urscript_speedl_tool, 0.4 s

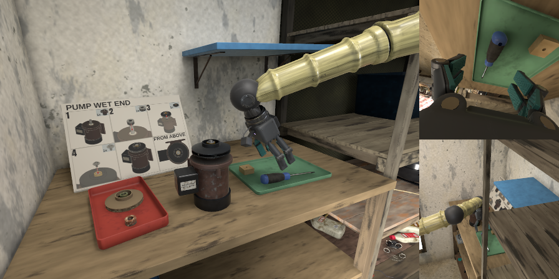R 201 269 664, 46 86 22, -36 -5 93, 95. Camera 365, -1 30 95, 100 3 0

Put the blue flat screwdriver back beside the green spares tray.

speedl(in_tool([-0.054, -0.019, -0.089, -0.35, 0.54, 0.11]), a=5)
rq_move(0)
